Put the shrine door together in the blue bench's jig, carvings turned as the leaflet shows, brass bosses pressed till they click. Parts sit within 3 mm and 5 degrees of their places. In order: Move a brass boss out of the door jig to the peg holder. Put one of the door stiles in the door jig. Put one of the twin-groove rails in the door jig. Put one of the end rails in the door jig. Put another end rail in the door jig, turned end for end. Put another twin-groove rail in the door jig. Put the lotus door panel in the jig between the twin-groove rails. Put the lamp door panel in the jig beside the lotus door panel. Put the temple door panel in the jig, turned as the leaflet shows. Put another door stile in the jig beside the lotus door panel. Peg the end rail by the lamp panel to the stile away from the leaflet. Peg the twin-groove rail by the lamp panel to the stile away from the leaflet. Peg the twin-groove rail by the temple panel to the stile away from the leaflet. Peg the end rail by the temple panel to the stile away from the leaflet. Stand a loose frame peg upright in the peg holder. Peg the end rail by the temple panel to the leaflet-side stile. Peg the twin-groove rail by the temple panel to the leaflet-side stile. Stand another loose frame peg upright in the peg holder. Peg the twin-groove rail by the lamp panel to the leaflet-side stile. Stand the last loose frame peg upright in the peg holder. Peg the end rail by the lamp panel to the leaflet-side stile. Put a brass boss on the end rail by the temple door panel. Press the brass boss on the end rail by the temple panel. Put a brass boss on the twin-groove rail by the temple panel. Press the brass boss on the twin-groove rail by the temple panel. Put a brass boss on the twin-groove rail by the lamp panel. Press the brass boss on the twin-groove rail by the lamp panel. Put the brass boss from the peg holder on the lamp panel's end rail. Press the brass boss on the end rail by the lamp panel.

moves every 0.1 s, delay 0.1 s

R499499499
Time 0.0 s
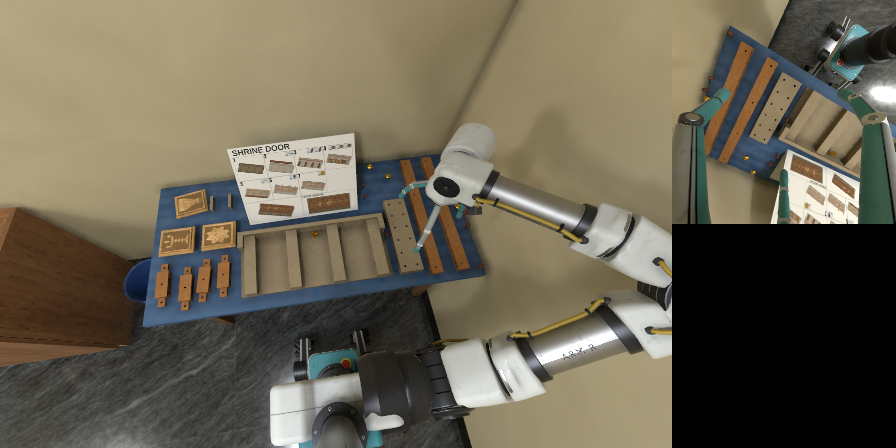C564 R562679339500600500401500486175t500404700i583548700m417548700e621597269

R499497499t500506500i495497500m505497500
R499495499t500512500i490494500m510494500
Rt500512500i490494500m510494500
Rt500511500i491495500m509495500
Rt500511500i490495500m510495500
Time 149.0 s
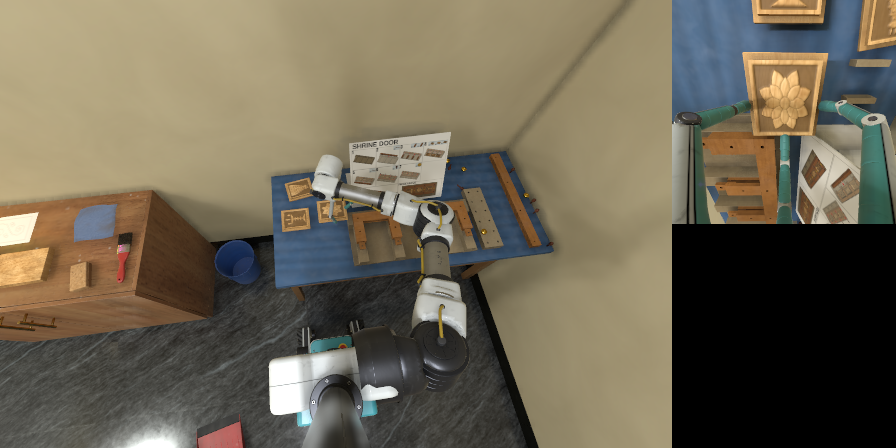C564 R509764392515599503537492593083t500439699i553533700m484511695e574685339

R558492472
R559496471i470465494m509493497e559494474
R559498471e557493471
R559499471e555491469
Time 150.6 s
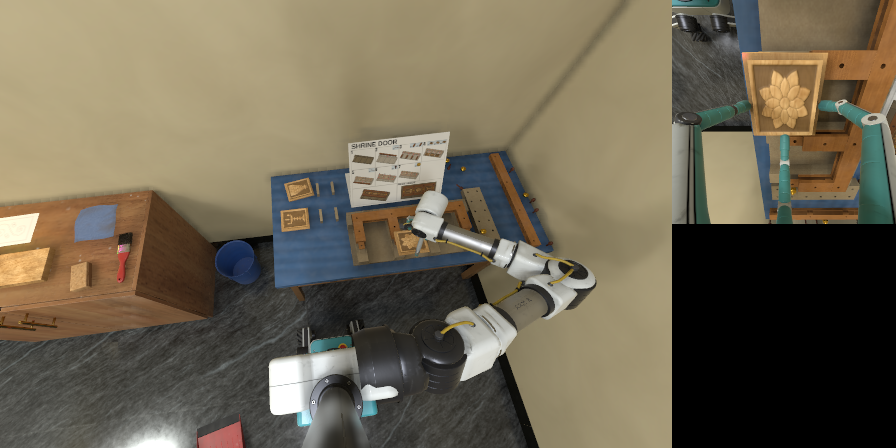C564 R587765357515599502537492593083t500439699i554532700m484511696e635668289

R517513492
R508509496t501529498i470465494m504495498
hold
hold
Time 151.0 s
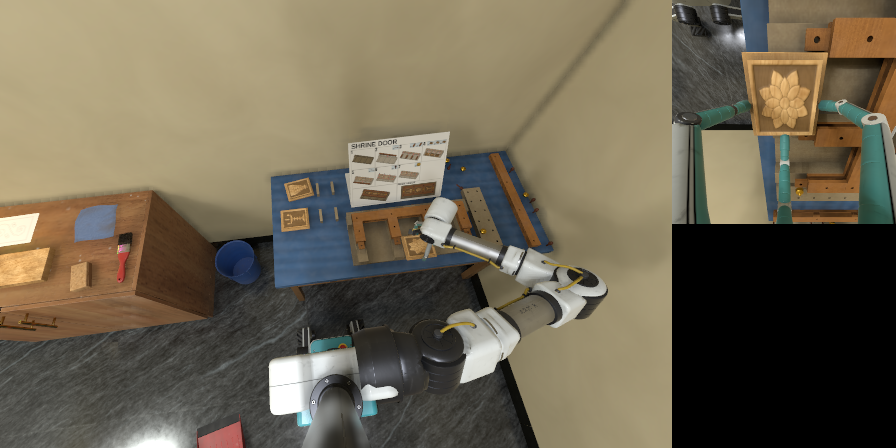C564 R592769355515599502537492593083t500439699i554532700m484511696e636668287

Rt501529498m503495499
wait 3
Rt501529498i470466494m503495499
Rt501529498
Rt501529498
Rt501529498m503495499
Rt501529498
Rt501529498m503496499
Rt501529498
R498502499t501529498
R497506500500499499500t502529498
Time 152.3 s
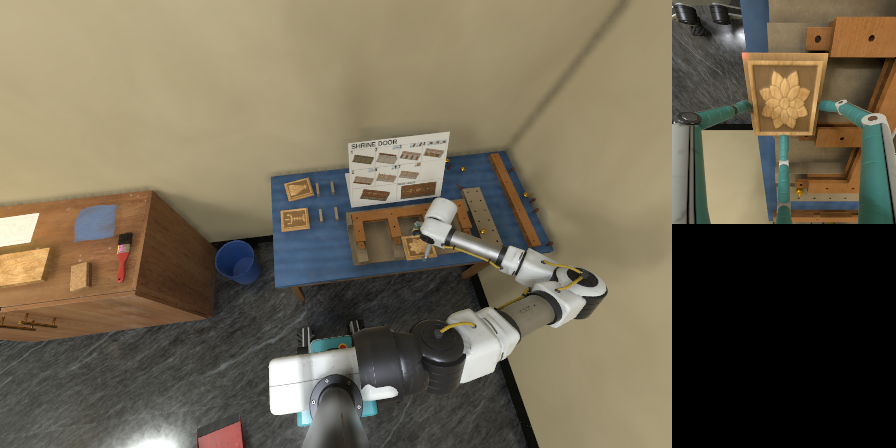C564 R592769355515599502537492593083t500439699i554533699m482510696e636668287

R497509500t502529498
R498509500t502529498
R499506499t502529498m502497499
R500502499t502529498
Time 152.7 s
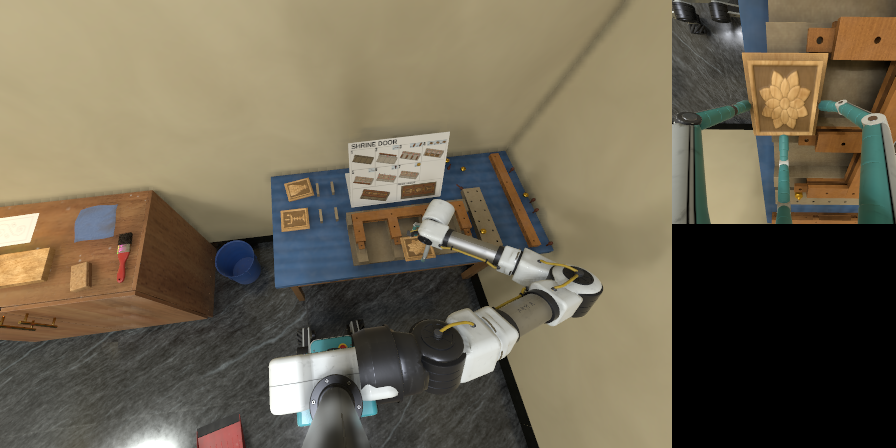C564 R591772356516599502536492593083t500439699i554533699m482510696e635669288

R499499502501500500500t502529498
R498498506t502528498
R497498508t502528498
R498498508t502529498
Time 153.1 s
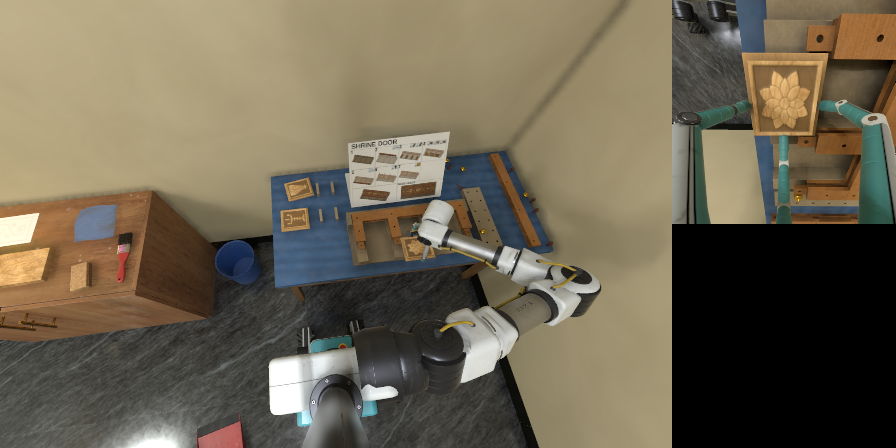C564 R591773357516599502536492593083t500439699i554533699m482510696e635670289

R498498505t502529498
R499498502t502529498
Rt502529498
Rt502529498
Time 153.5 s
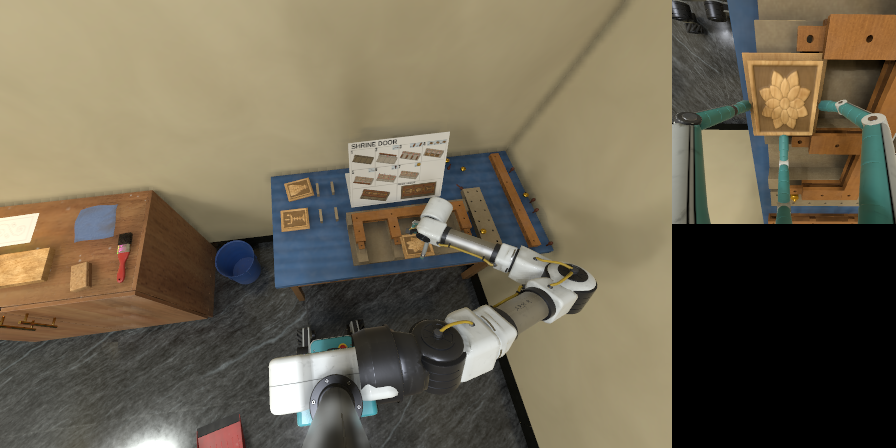C564 R591773359516599503536492593083t500439699i554533700m482510696e634671290

Rt502529498
Rt502529498m503498499
R499498501t502529498
R498498506t502528498
R497498510500500499500t502528498e496501509
R495497512501500496500t502528498e493503514
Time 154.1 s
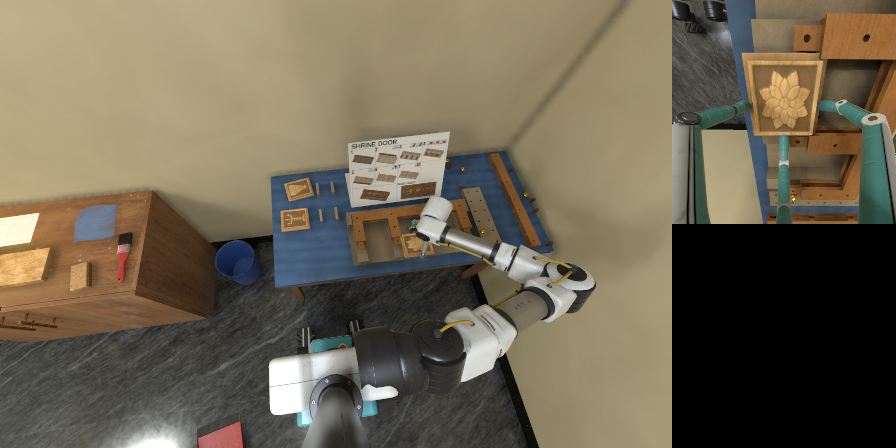C564 R591773361516599503536492593083t500439699i554533699m482510696e633671292

R495497512501500493500t502528498
R494497512501500491500t502528498
R495497510501500492500t501514500i484485499m501499499
Rt500499500i499500500m501500500
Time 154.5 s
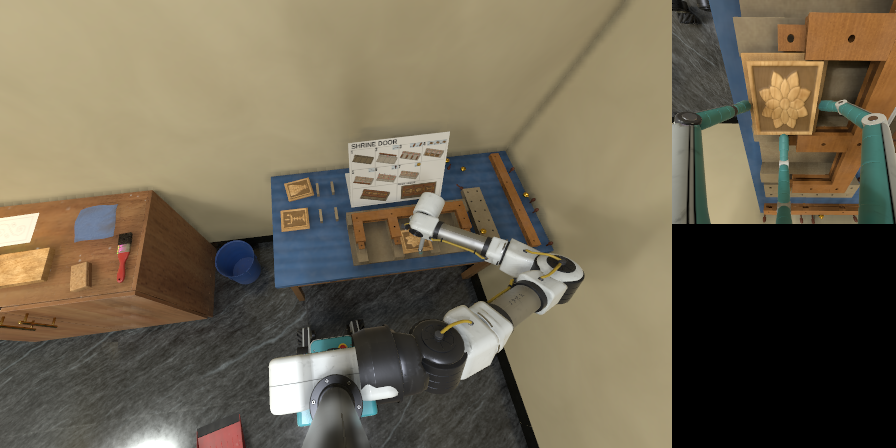C564 R590772365525597503535488593084t500439699i554533699m482510696e630674297

Ri501500500m499501500
Rt500498500i502499500m498501500
Rt500499500i502500500m497502500
Rt500498500i502500500m497502500
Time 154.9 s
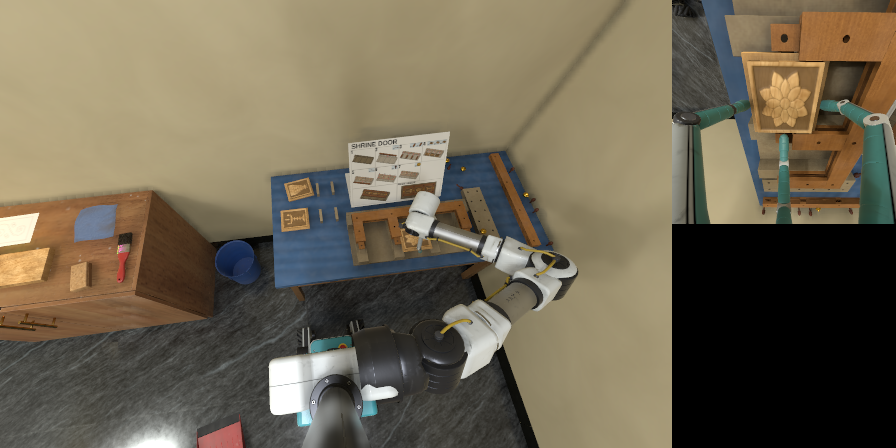C564 R590772366527596504535487593089t500436699i556535699m480511696e629674298

Rt500492500i508503500m487507502
Rt500488500i512505500m477513502
Rt500489500i511505500m472516502
Rt500495500i505502500m475514501
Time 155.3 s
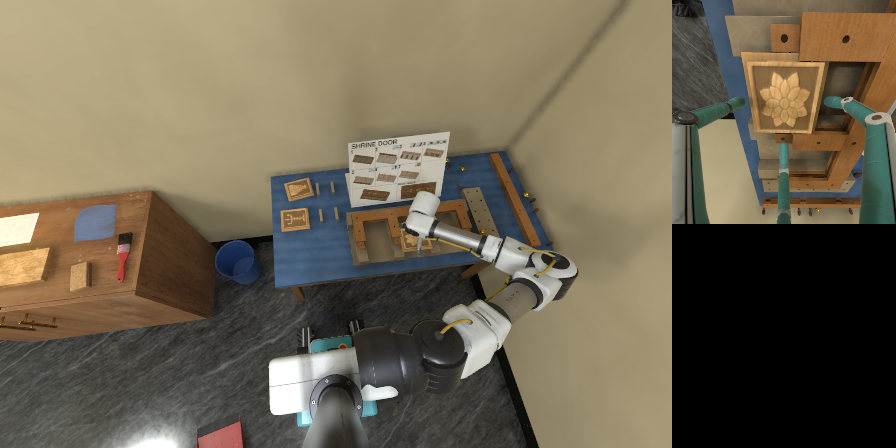C564 R590772366526596504535487593123t500424699i568540700m457525699e629674298

Rt500501501i500499500m481511501
Rt500503500i498498500
R499496497505501500500t500504500i497498500
R500493493514501499500t500504500i496498500
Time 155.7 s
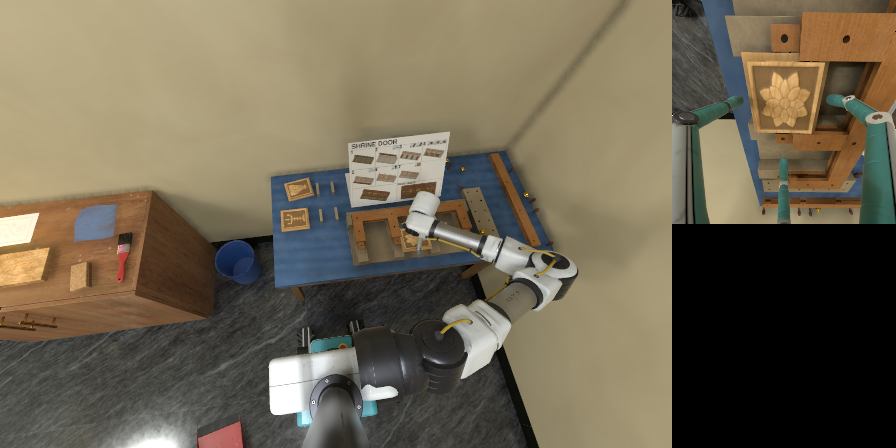C564 R590772366526596505535486593135t500426699i567538699m439535700e630674298

R498490492518500499500i496498500
R494490495515500499500i496498500
R492493505509500500500
R493496514
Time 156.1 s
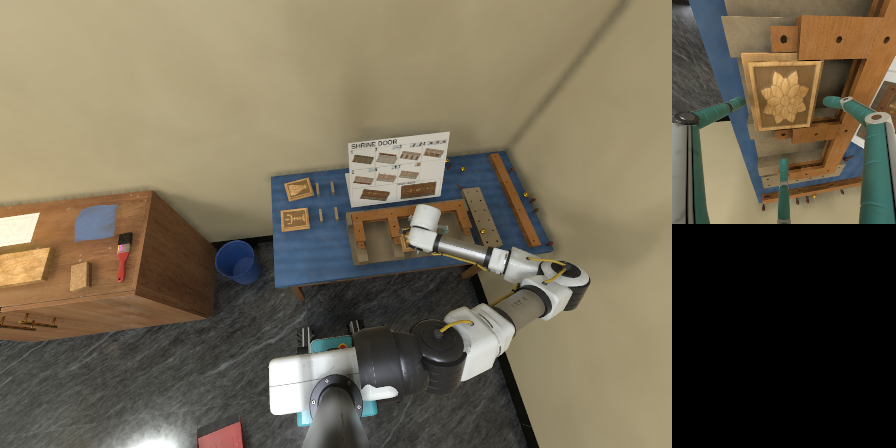C564 R589769366527594521535470589130t500429700i562536699m439535700e633673293

R495498520
R496498522
R496499522
R496498521
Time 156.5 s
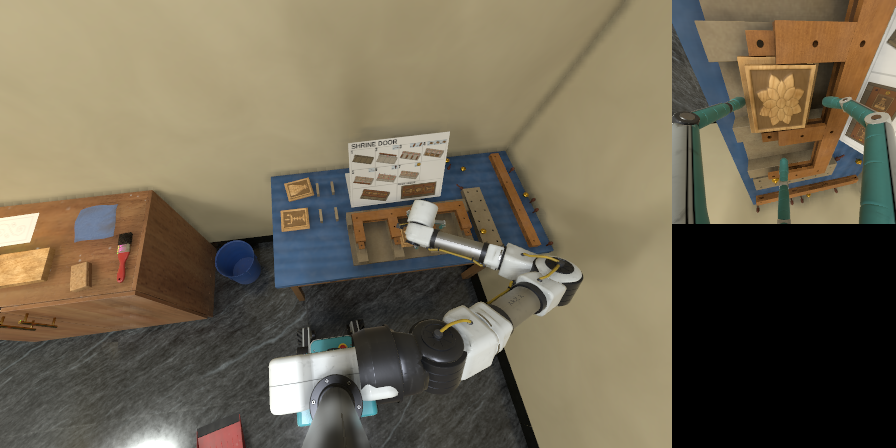C564 R588769373527594522535469588130t500428699i562536699m439535700e630675296

R496498519
R497498516
R497499514
R497498512
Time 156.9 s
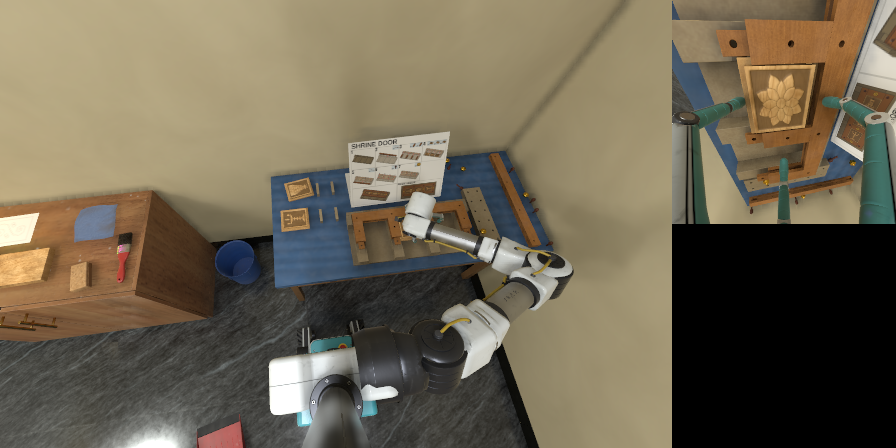C564 R587769379527594522535469588130t500428699i562536699m439535700e628676300

R498498509
R498498504
R499499500
R499499497t500502500
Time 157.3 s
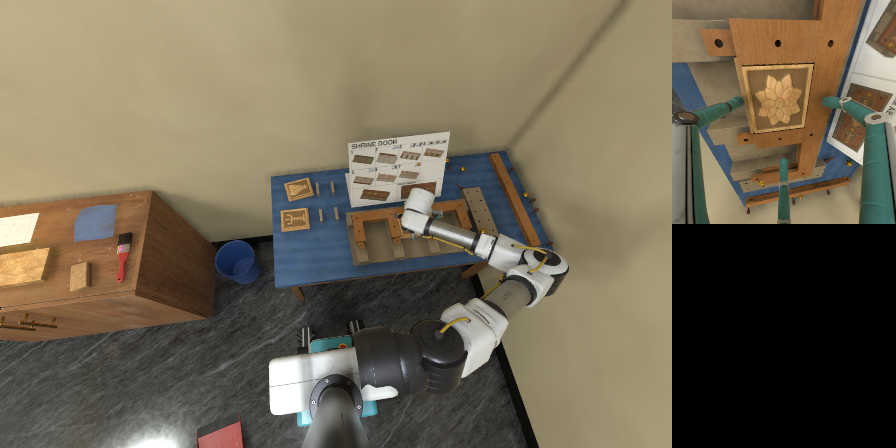C564 R586769382527594522535469588131t500427699i562536699m439535700e627677301

hold
Rt500503500
hold
hold
R500491495
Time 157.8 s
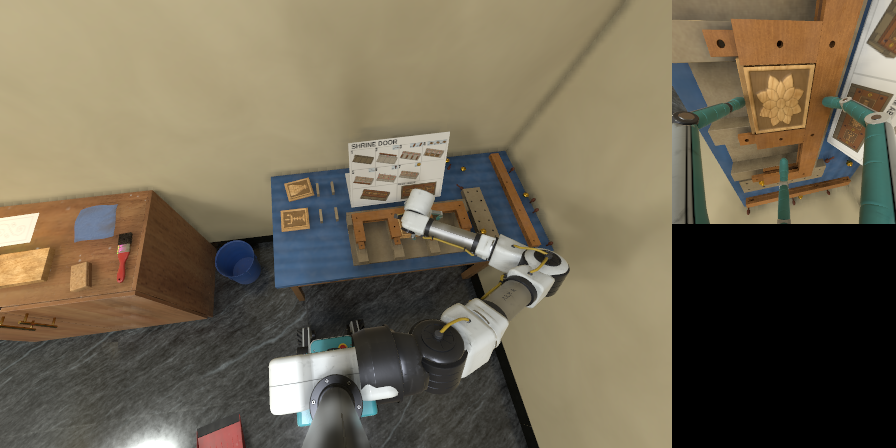C564 R586769381527594522535469588129t500429699i562536699m439535700e627677301

R498483493t500501501
R489479493500498500500
R475481496499495501500t500499500e498494506
R458487500498491502500
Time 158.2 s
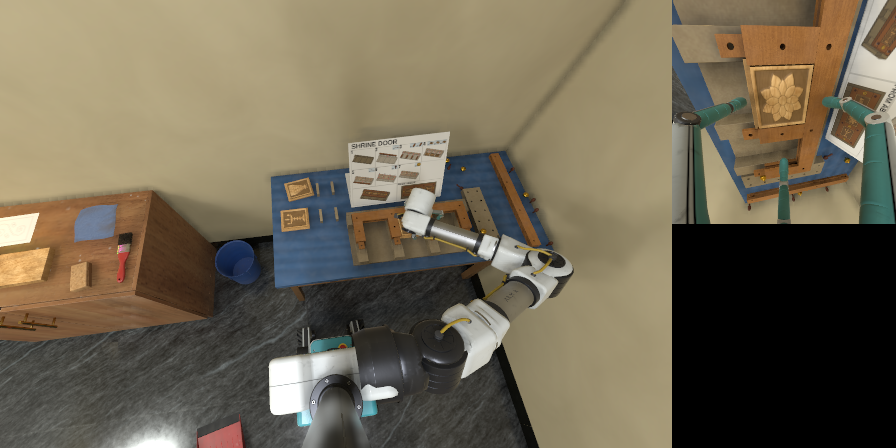C564 R583764380526594523533469589129t500430700i562536699m439535700e628675301

R444492503497488503500
R436496504496486503500
R433498504496486504500
R432498504496486504500e472510531
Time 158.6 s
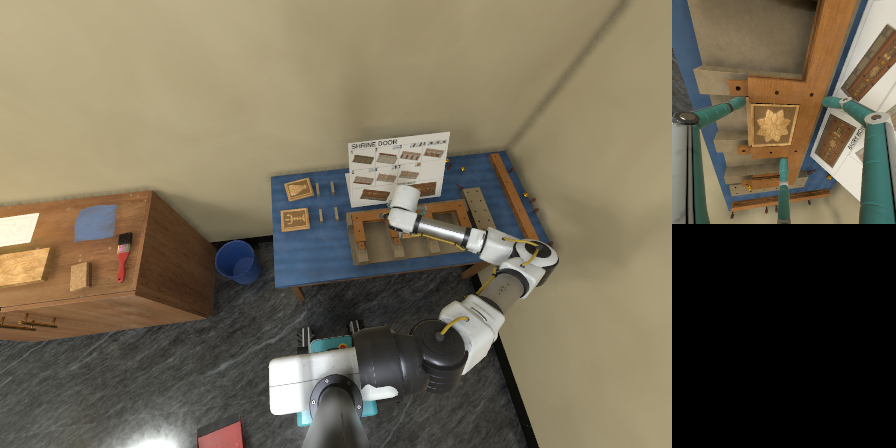C564 R563763381519596522520474594129t500429700i562536699m439535700e620679310

R432499504496486504500
R433498505496485504500
R433499505496485504500
R433498505496486504500
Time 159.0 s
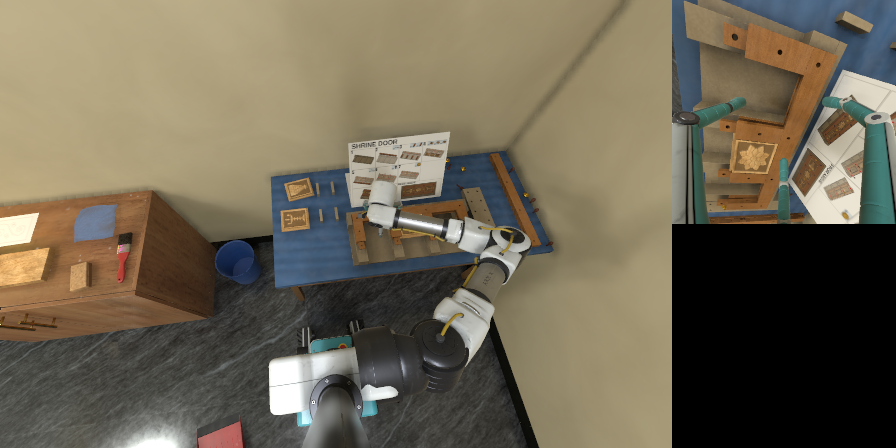C564 R540763382511597520505479598129t500429700i562536699m439535700e609682321

R433498504497486504500e462506528
R432498504497486504500
R433498504497485504500
R432498504496485504500
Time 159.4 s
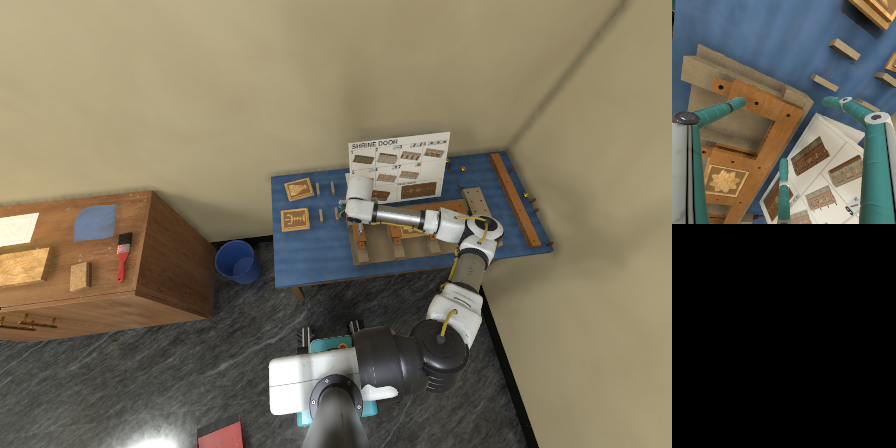C564 R517762384504598517489484598129t500429700i562536699m439535700e595684330

R433499505496486504500
R432499505496486504500e453502521
R433499505497486504500
R433498505497486504500
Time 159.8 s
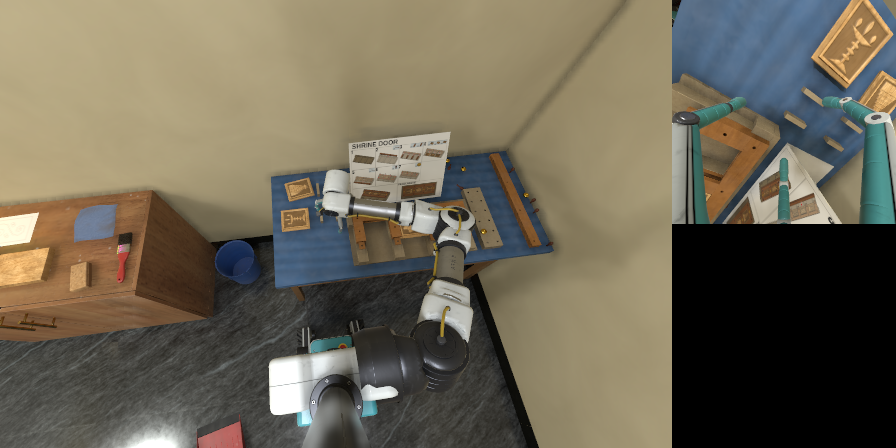C564 R494763385497599512473488596129t500429700i562536699m439535700e578686338

R433498504497486504500
R432498505497486504500
R432499505497485504500
R433501505496485504500e442497507
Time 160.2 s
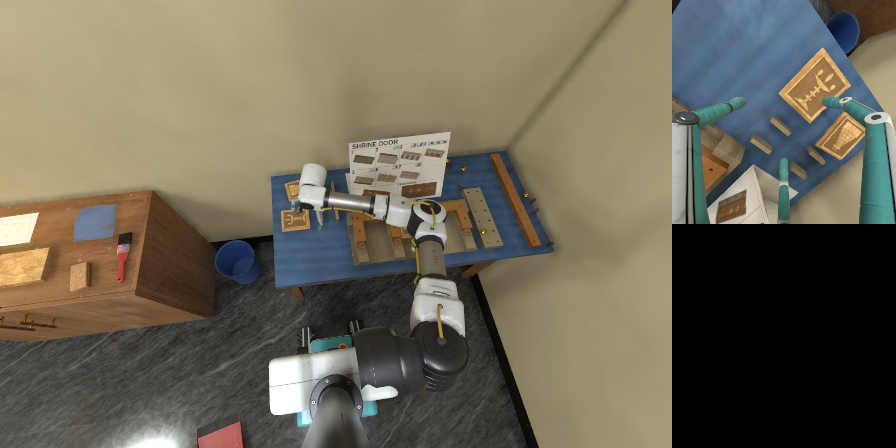C564 R471763387492599506458491590129t500429700i562536699m439535700e559686342

R436504504496484504500e441496504
R444511503497486504500e446500500
R453517502498488504500e453505496
R467522501499491503500e465508494
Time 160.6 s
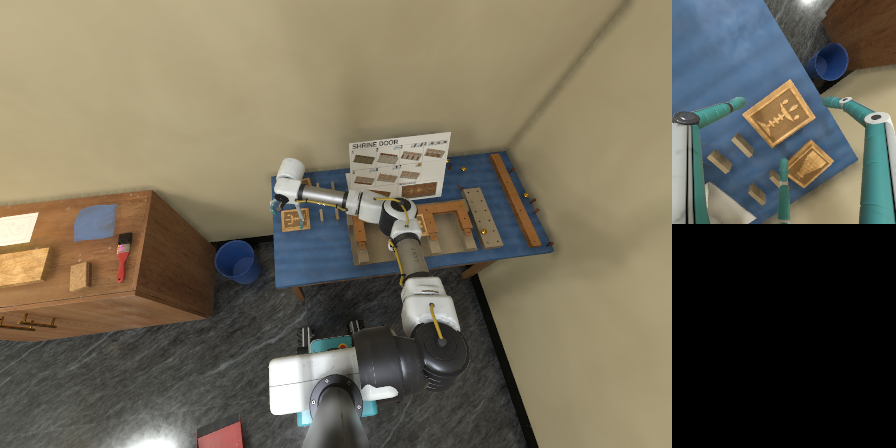C564 R451766388487599500443493582129t500429700i562536699m439535700e540686342

R480522500499494502500
R491516500
R497508499500499501500
R499501499
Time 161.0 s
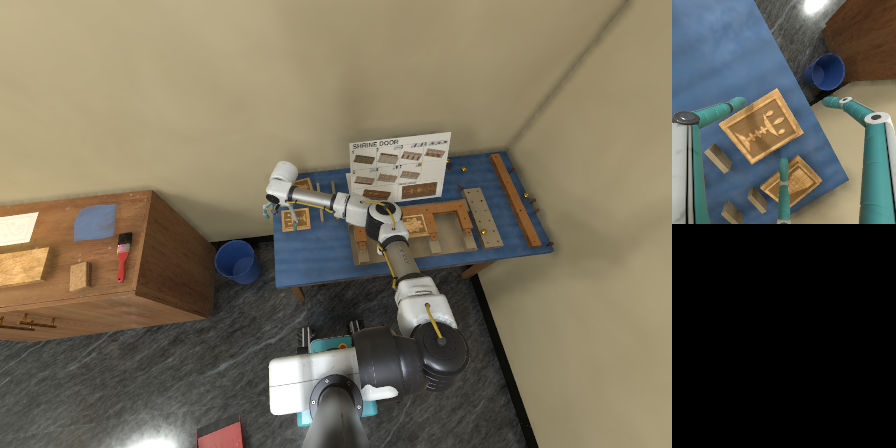C564 R446772388485599498439493579129t500429700i562536699m439535700e534688341

hold
hold
R499499499
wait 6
R499505498
R499510498
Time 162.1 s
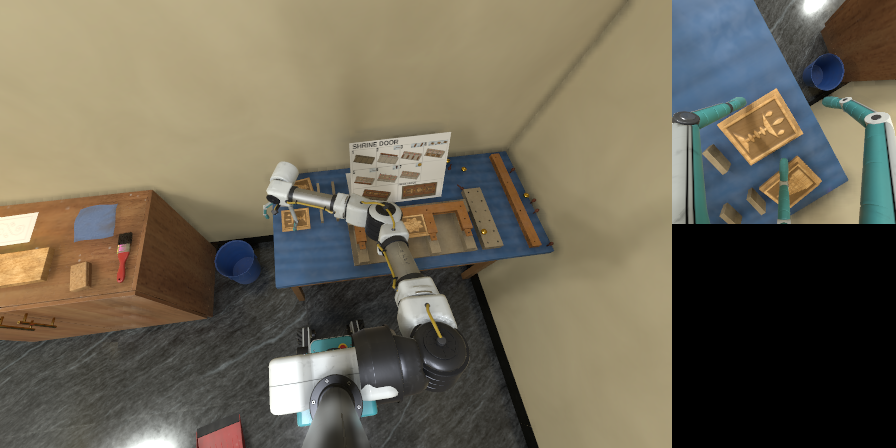C564 R446772388485599498439492579129t500429700i562536699m439535700e534688341

R499515498
R499515498
R499515498
R499512499
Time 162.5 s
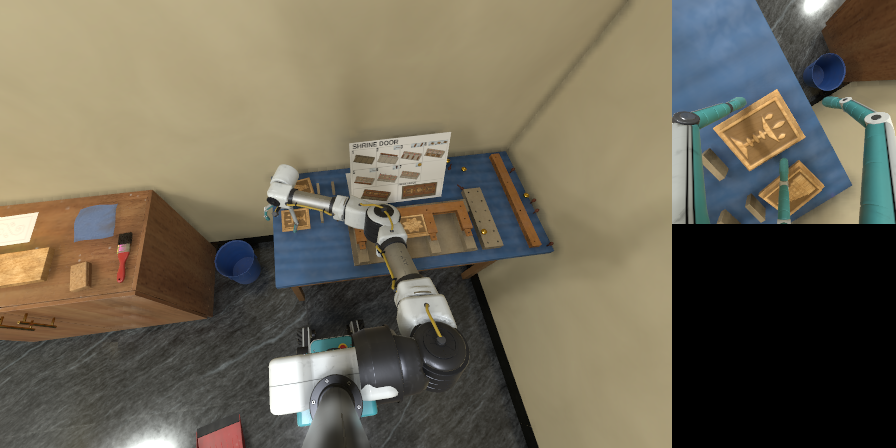C564 R446777388485599498439492579129t500429700i562536699m439535700e533690340

R499508499
hold
R500501499
Rt500503500i497499500m501499500
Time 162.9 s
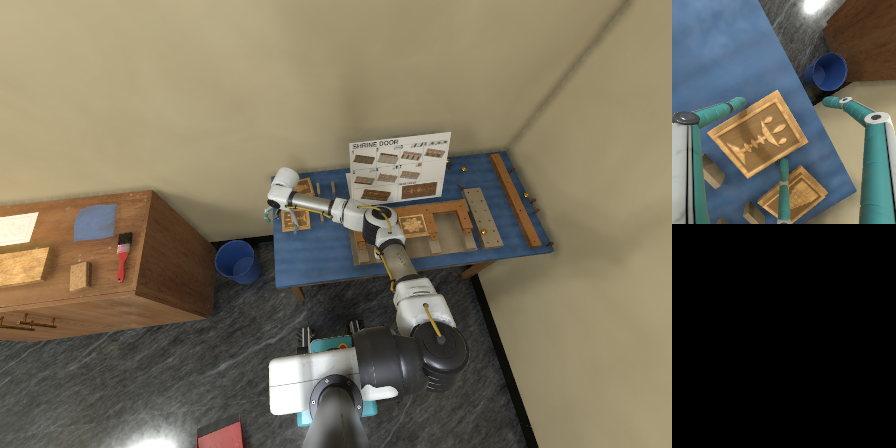C564 R446780388485599498439492579129t500429700i562536699m439535700e532692339

Rt500508500i492496500m506496500
Rt500512500i489494500m509495500
Rt500512500i489494500m510495500
Rt500499500i489494500m499501500
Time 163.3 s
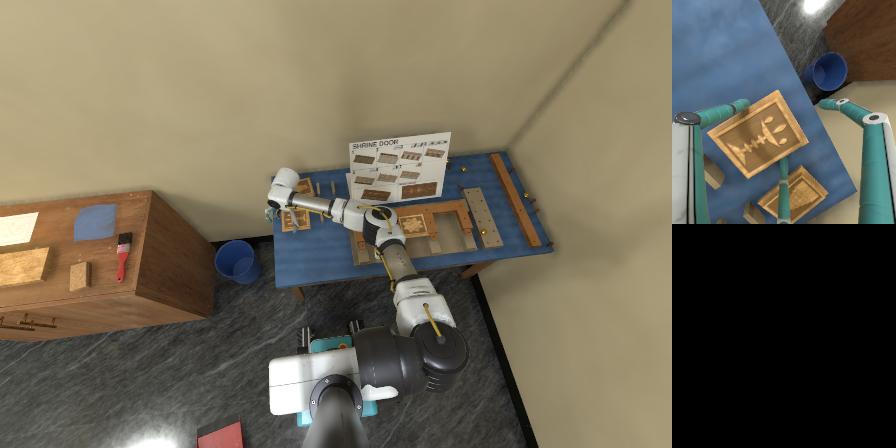C564 R446780388485599498439492579113t500437699i553531699m444533700e533692339

Ri490494500
Ri490493500
Ri490494500
Ri490494500m499499500
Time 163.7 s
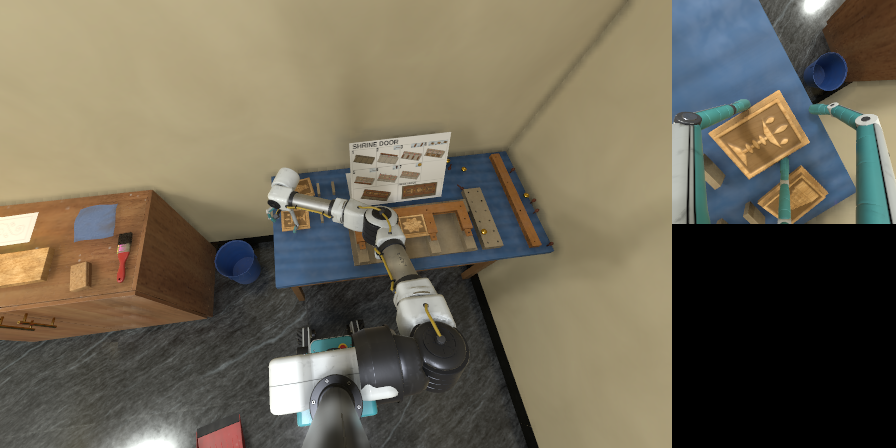C564 R446780388485599498439492579105t500435699i540523699m442534700e533692339

Ri490494500
Rt500507500i494497499m508495500
Rt500520499i483490495m524486499
Rt500531497i473484490m537478496
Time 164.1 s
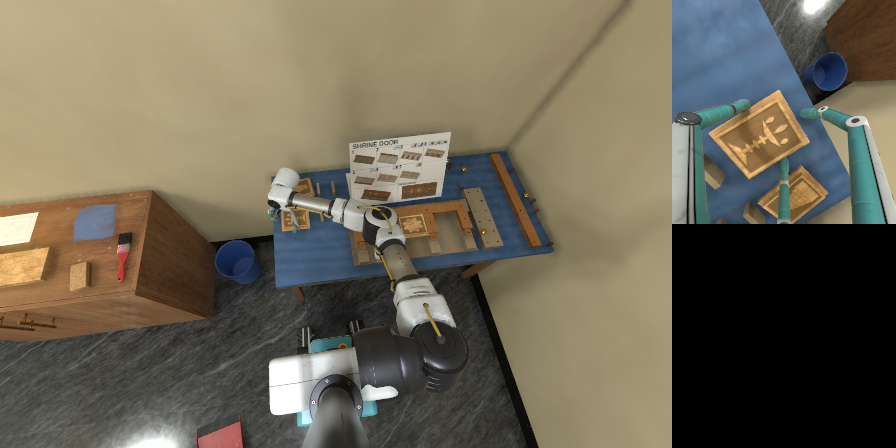C564 R446780388485599498439492579094t500438699i528516699m444534700e533692339

Rt500531497i474485491m536473496
Ri482490494m533468495
Ri484491495m533467495
Rm533466495
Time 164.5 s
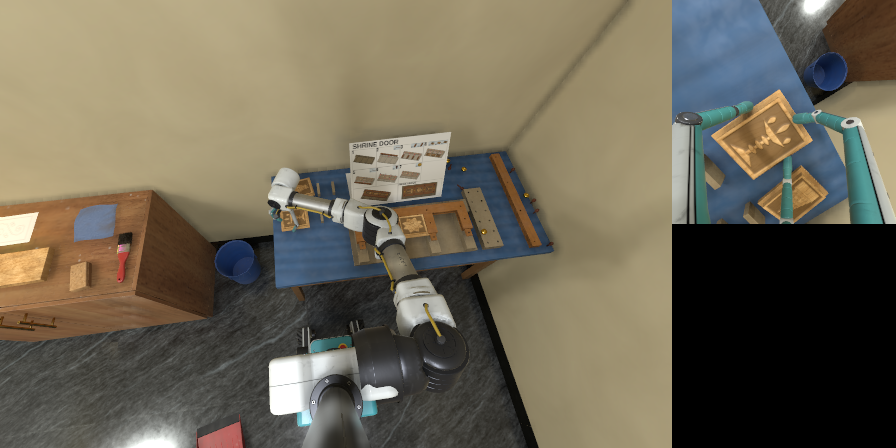C564 R446780388485599498439492579082t500441699i518511695m448537699e533692339

Rm532466495
Ri484492495m531466496
hold
Ri485492495m531466495
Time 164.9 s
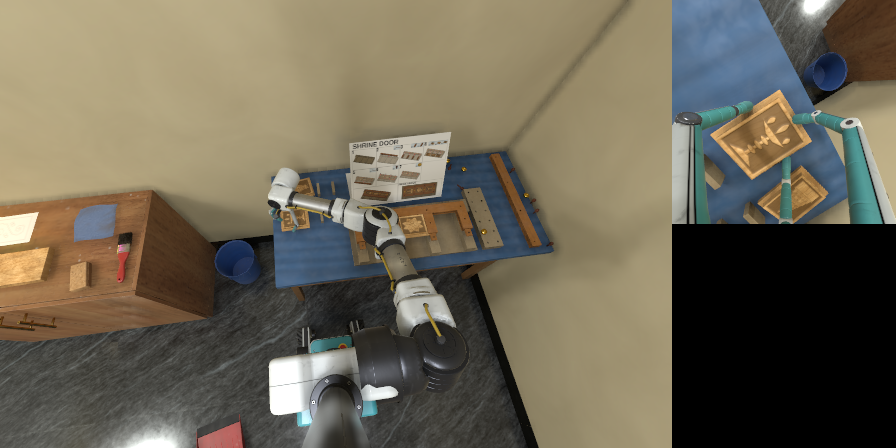C564 R446780388485599498439492579082t500441699i517511696m446535700e533692339

R499493499
R499483499i486492495m531465495
R503468498
R510455497e521480510
